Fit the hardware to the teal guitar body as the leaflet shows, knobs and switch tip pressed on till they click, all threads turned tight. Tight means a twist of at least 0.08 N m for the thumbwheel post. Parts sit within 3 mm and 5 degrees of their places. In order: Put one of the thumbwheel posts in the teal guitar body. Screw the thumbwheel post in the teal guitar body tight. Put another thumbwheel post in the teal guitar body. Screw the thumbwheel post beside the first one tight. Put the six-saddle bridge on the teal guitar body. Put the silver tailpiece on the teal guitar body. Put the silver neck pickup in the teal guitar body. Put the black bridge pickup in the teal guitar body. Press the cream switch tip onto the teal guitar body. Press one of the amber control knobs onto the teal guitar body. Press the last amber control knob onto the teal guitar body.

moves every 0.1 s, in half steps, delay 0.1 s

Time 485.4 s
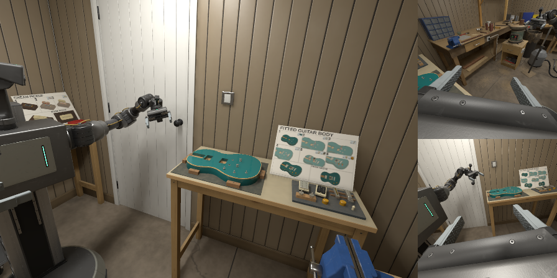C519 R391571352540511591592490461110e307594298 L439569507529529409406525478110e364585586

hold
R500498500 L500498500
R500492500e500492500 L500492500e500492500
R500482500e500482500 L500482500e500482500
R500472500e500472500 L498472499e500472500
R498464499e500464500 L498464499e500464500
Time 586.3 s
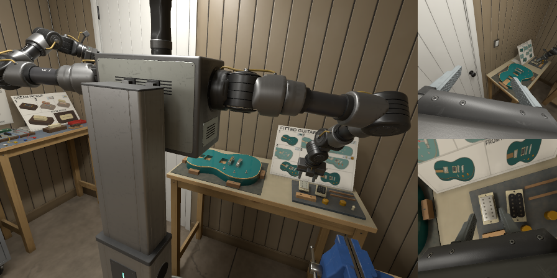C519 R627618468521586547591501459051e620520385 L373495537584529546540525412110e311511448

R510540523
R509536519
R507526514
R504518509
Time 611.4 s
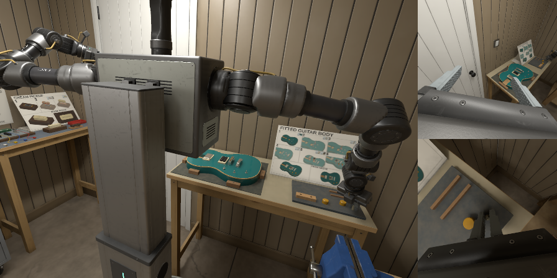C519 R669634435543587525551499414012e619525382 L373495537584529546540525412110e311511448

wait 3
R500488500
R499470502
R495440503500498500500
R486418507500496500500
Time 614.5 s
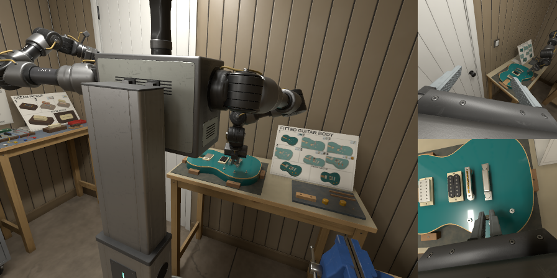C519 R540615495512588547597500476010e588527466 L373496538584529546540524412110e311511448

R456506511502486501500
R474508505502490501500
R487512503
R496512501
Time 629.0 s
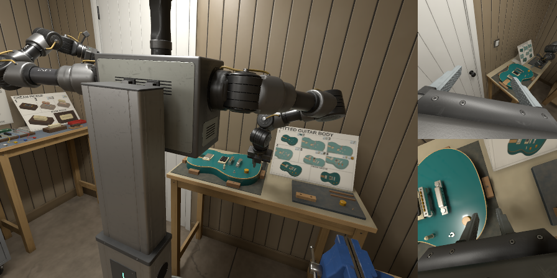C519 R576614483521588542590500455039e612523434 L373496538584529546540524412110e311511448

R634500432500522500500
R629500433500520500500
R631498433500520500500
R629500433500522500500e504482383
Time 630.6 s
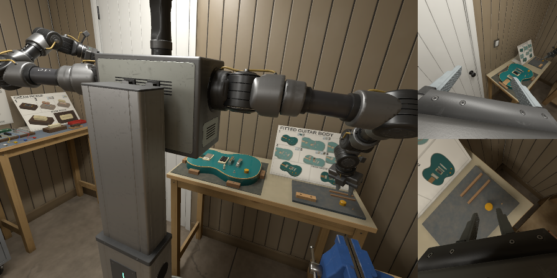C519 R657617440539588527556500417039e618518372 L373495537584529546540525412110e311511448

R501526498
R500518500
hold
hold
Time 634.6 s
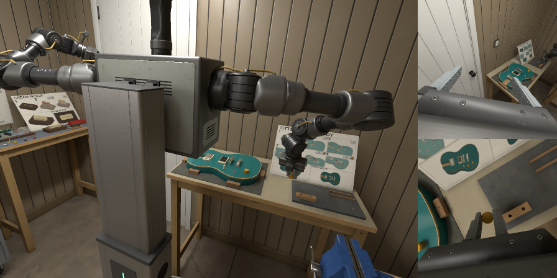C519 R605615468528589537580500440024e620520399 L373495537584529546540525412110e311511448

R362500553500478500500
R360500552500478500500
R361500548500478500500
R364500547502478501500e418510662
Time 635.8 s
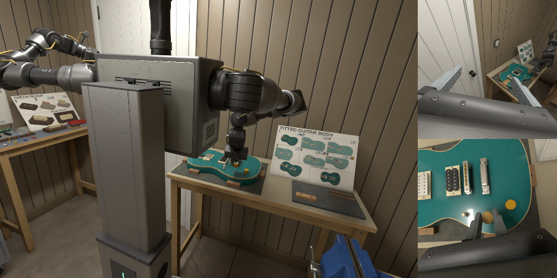C519 R542616490512587547597500476024e591528464 L373496537584529546540524412110e311511448

R500514500
R500508500
hold
hold
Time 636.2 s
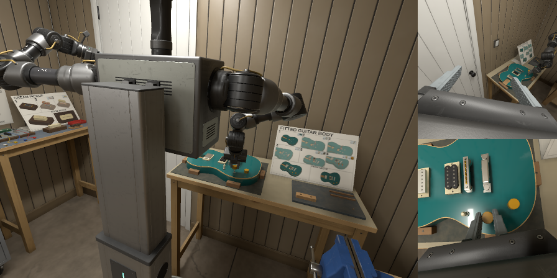C519 R542619491511587548597500477024e591531463 L373495537584529546540525412110e311511448

hold
R500502500
R500508500
R501512498
R501512498
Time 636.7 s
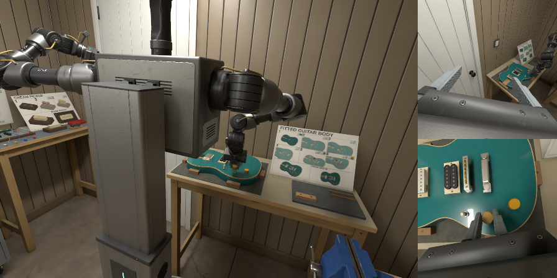C519 R542620491511587548597500477024e591531462 L373495537584529546540525412110e311511448

R501510498
R500510500
R500510500
R500512500e501502498
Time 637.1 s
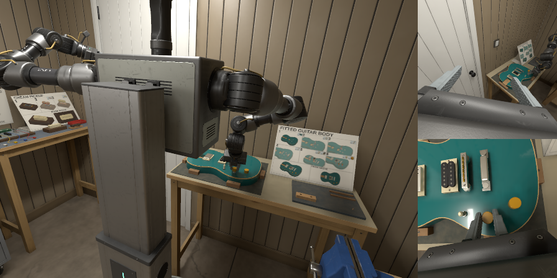C519 R542622490511587548597500477024e591534461 L373495537584529546540525412110e311511448

R500512500e501504498
R500512500e501506496
R500510500e502510492
R500512500e504512491
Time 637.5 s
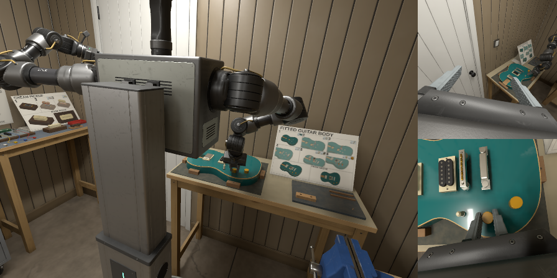C519 R542623491511587548597500477024e592534461 L373495537584529546540525412110e311511448

R500516500
hold
R500516500
hold
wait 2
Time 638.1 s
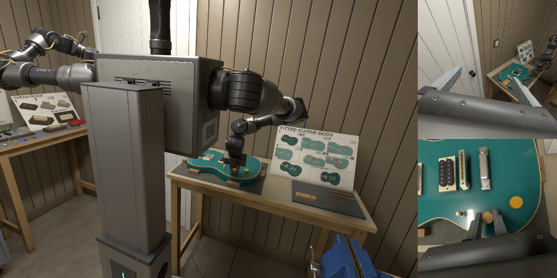C519 R542624490512587549597500477024e592535460 L373495537584529546540525412110e311511448

R500508500
R500502500496500501511
R500500500
hold
hold
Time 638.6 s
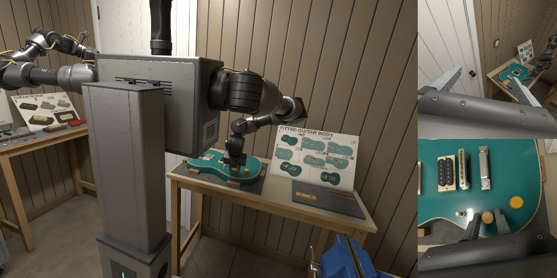C519 R542624491511587547597500477035e591535461 L373496538584529546540525412110e311511448

R501496498
R501488498
R500474500
R500456500
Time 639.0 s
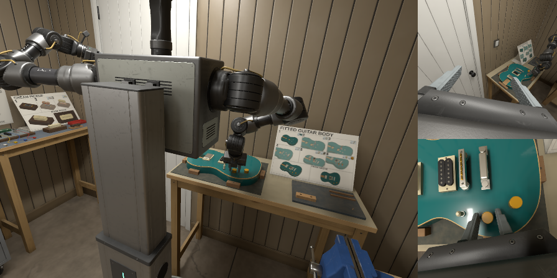C519 R542623490511588547597500477035e592534461 L373495537584529546540525412110e311511448

R499438502
R498424499e472406542
R498414499501500498535e467388545
R500418500e464384534 Le498502499
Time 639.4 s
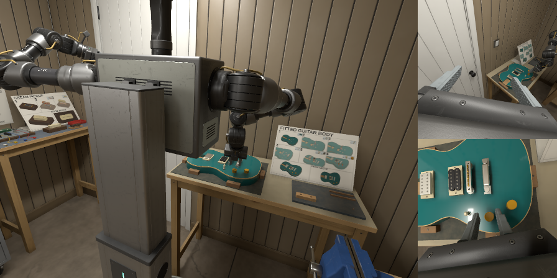C519 R542612490511587547597501477035e589523466 L373495537584529546540525412110e311511448

R500432500e470398521
R502452499e481426509
R502464501e489450503
R502484501e499476498
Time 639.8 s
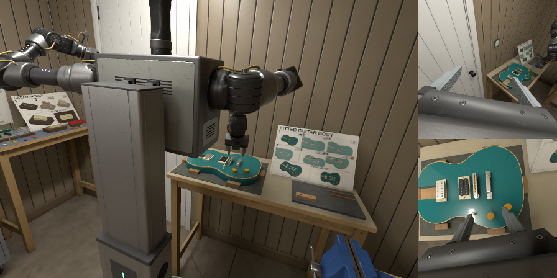C519 R542598490511587548597500477070e584504471 L373495537584529546540525412110e311511449

hold
hold
R500500500500500500500
hold
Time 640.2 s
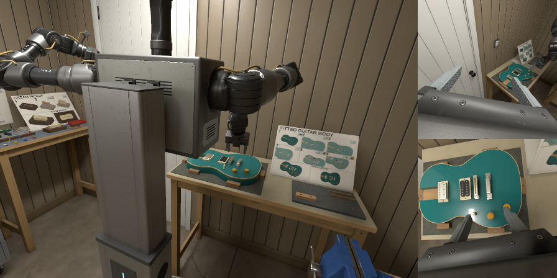C519 R542596490511587547597500477070e583501471 L373495537584529546540525412110e311511449

hold
hold
hold
hold
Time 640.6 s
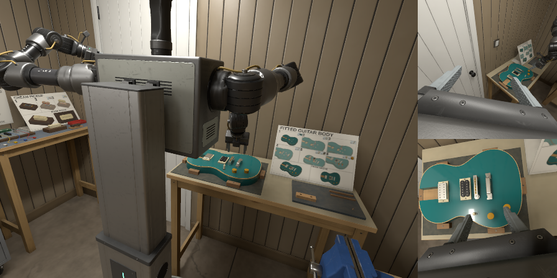C519 R542596491512587547597500477070e583501471 L373495537584529546540525412110e311511449

hold
hold
hold
hold
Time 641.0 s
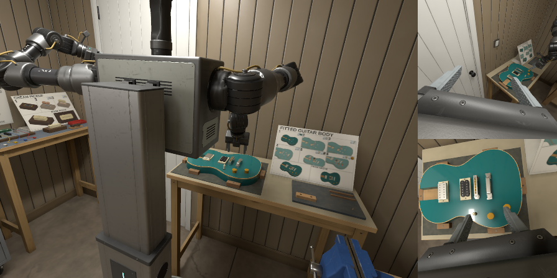C519 R542596490512587547597500477070e583501471 L373495537584529546540525412110e311511449

done
